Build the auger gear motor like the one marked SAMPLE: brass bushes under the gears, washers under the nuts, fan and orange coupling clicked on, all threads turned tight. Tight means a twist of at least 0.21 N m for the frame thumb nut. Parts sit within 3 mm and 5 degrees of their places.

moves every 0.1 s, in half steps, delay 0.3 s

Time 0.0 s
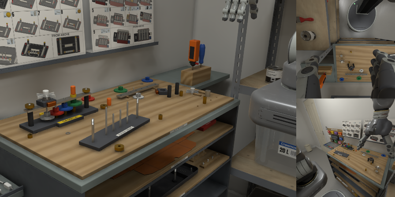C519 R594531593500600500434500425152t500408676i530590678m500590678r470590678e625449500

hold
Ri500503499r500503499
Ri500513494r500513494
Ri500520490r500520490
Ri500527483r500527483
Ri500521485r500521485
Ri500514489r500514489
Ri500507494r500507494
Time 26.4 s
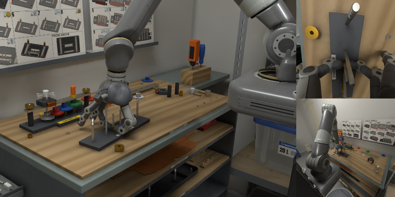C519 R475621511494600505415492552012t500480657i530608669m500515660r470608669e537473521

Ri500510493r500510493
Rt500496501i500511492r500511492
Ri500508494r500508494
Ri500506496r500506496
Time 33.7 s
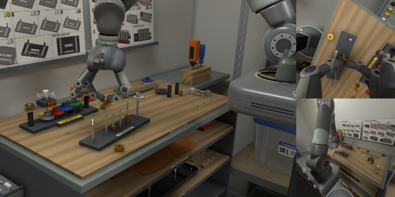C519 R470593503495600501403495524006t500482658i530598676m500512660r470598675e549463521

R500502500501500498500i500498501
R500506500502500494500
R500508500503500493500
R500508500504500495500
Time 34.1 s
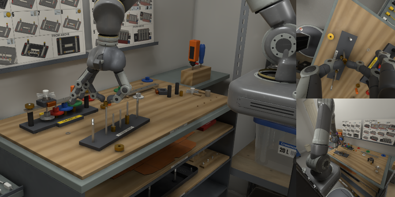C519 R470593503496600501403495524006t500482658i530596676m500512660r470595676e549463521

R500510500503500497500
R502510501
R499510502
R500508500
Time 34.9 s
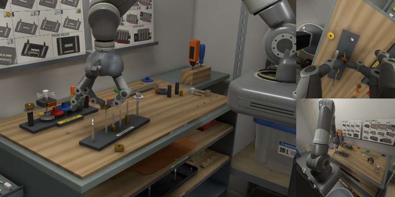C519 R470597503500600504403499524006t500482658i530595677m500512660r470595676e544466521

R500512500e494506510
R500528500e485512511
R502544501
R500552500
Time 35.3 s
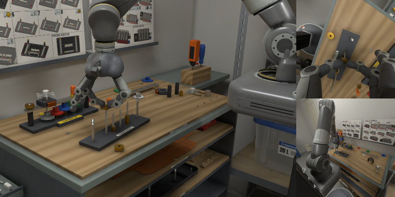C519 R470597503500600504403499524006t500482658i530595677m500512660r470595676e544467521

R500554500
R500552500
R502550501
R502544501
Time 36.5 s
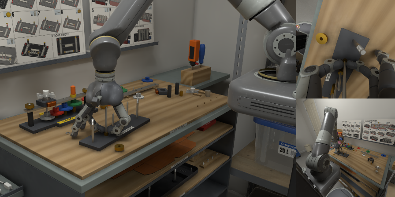C519 R470619503500600504403499524006t500482658i530595677m500512660r470595676e533477522

Rt500496500m500504500
Rt500492500i500509496m500509500r500508496
Rt500495500i500517491m500509500r500517491
Ri500521487r500517490
Ri500517488r500515490
Ri500513490r500512491
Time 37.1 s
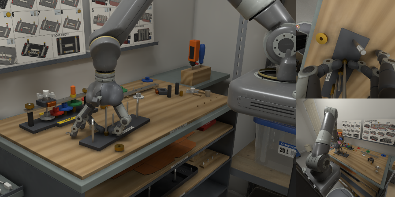C519 R470619503500600504403499524020t500476658i530603673m500519660r470603673e533477522

R500498500i500508493r500511491
R500488500i500505495
R500472500r500504496
R502454501i500505496
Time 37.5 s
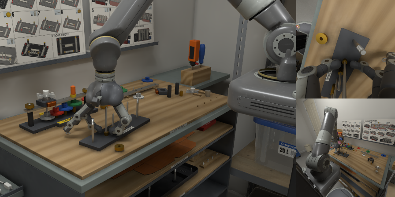C519 R470619503500600504403499524023t500476658i530621660m500522660r470619662e533477522

R502444501i500505496r500502499
R500440500
R499440502i500503497
R506444511500496500500
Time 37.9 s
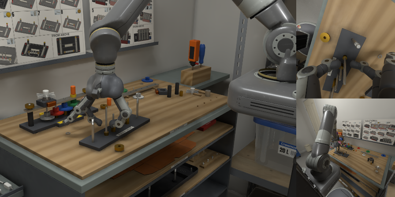C519 R470612503500600504403499525024t500475658i530621661m500522660r470624657e536474522

R516452524500490500500
R533470555498482499500
R551490584497474501500
R561502602499472502500
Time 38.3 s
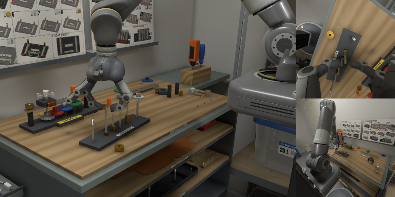C519 R471599505499600504402499522024t500475658i530624657m500522660r470625657e544467522

R564508607499472502500e554484547
R562510604499472502500e551490550
R564512607500474500500
R564512607500474500500
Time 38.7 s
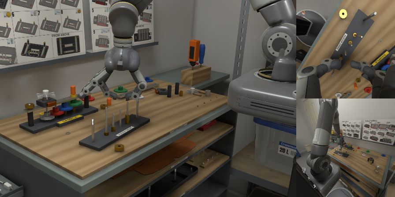C519 R484597526497600503400497500024t500475658i530625657m500522660r470625657e558460531

R562514604497474501500
R562514604497474501500
R564516605500474500500
R564516605500476500500
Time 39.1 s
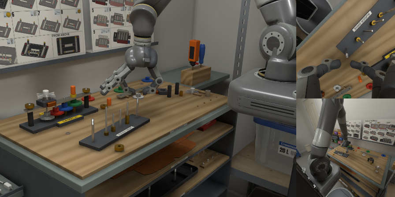C519 R497599547496600501402496482024t500475658i530625657m500522660r470625657e566459538

R562516604500476500500
R562518606499476502500
R562520604499476502500
R562520604500476500500e550530558
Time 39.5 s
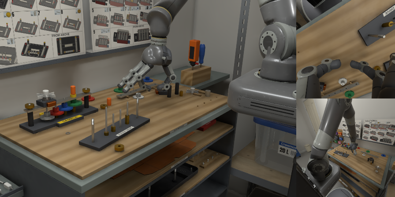C519 R513603573495600499408495461024t500475658i530625657m500522660r470625657e579462552

R562520604500476500500
R562522604500478500500
R560522601500480500500
R553522592500482500500
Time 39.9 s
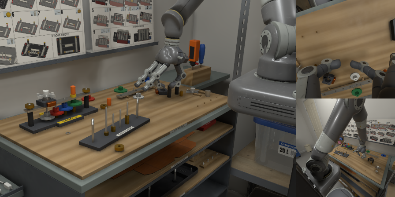C519 R527608597494600496417493444024t500475658i530625657m500522660r470625657e591468565

R545522578500484500500
R534516553
R520510530
R505504513
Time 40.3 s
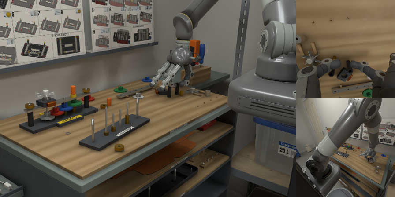C519 R539613617494600494427492433024t500475658i530625657m500522660r470625657e599477575

hold
R500500500500498500500
hold
hold
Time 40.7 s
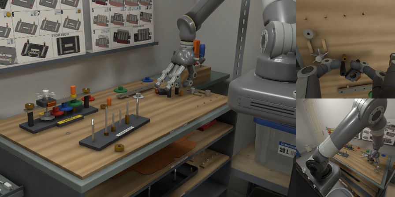C519 R541614621494600494427492432024t500475658i530625657m500522660r470625657e600479577

R498512499
R498526499
R500534500500502500500
R501534498
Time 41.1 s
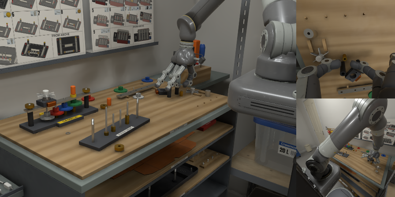C519 R541615621494600494428492431024t500475658i530625657m500522660r470625657e600480577

R501530498
R500522500
R500512500
hold
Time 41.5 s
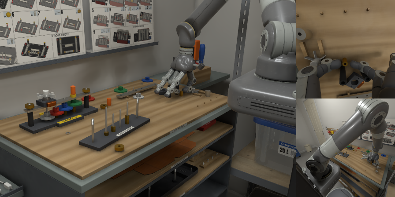C519 R541622621494600494427492432024t500475658i530625657m500522660r470625657e599483580

hold
Rt500505500m500494500
hold
R499502497500500500500m500494500
Rt500503500m500494499
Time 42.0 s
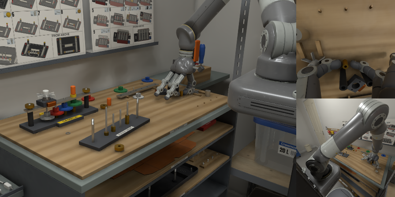C519 R541624621495600495427492432023t500476658i530625657m500522660r470625657e598484581

Rt500503500m500494499
Rt500499500m500499500
Rt500500499i500498502m500498498r500498502
Ri500493506m500497498r500495505
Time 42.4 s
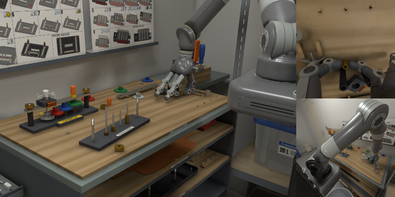C519 R541624621495600495427493432012t500480658i530625657m500515660r470625657e598484581

R500496500t500502499i500493506m500496498r500493506
R500488500i500492506m500497499r500494505
R500482500i500493505r500495504
R500480500i500493505r500495504
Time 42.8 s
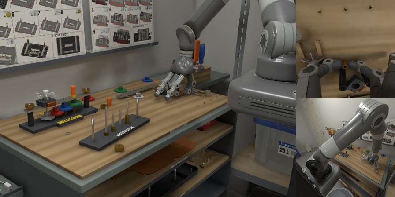C519 R541624621495600495427492432011t500479657i530621660m500514660r470622660e598484581

R501470503i500493505
R502456501
R495450491
R485452479500502500500
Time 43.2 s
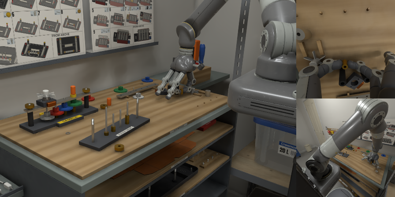C519 R541620621495600495427492432011t500480657i530612667m500514660r470615665e599481578

R473458456500508500500
R457464428500516500500
R446468408500524500500e473458452
R442470402500528500500e469460450
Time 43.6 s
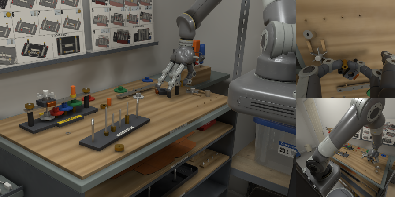C519 R539610618494600495426492433011t500480657i530609669m500514660r470614666e599474572

R442472402498528499500e464464446
R442472402498528499500e462468445
R440474399500530500500e464470446
R440478399500530500500e463474448
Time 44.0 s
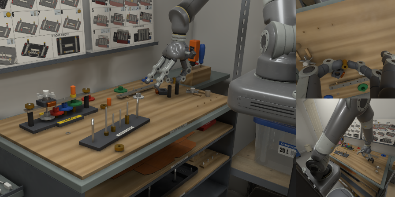C519 R529603600493600497416493446011t500480657i530609669m500514660r470614666e593467563

R440480401497530501500
R440482401497532501500
R440486399498532499500
R441488397500530500500
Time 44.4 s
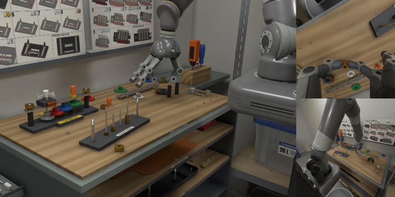C519 R514597575493600499405493469011t500480657i530609669m500514660r470614666e583459548

R439492398499530502500
R439496398497532501500
R440502401497530501500
R440512399499528502500
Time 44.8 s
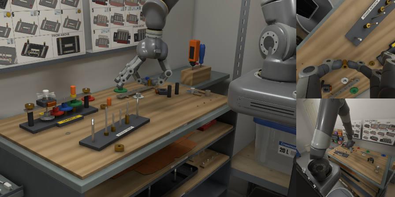C519 R502594556493600500401493490011t500480657i530609669m500514660r470614666e576457539

R446520406500526500500
R455526422500520500500
R465528444499512502500
R480522465499506502500
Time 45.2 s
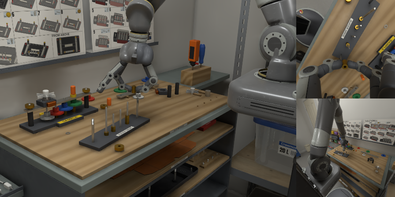C519 R488595533493600501401493514011t500480657i530609669m500514660r470614666e565458532

R490514483
hold
hold
hold
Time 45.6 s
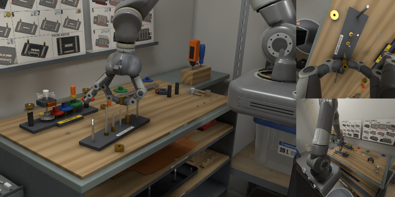C519 R480601520493600502403493525011t500480657i530609669m500514660r470614666e554462528

hold
R500506500499500497500
R500512500500500496500
R499514502500500496500
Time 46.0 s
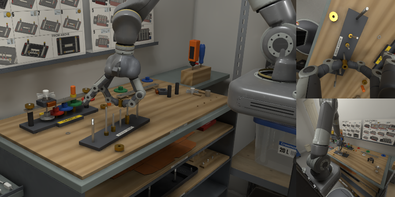C519 R480602519493600502403493524011t500480657i530609669m500514660r470614666e554462528

R500512500
R500512500
R500510500e492506508
Re497504507
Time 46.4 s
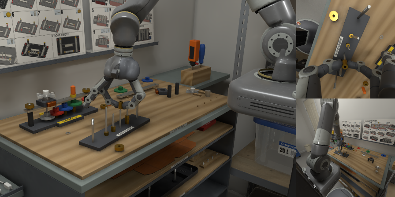C519 R480604519496600501403496525011t500480657i530609669m500514660r470614666e551464529

hold
hold
R500500500
R500502500
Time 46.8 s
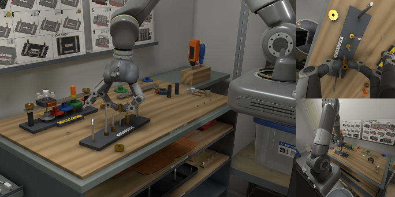C519 R480606519496600501403495525011t500480657i530609669m500514660r470614666e550465530

R500512500
R500526500
R500540500
R500546500
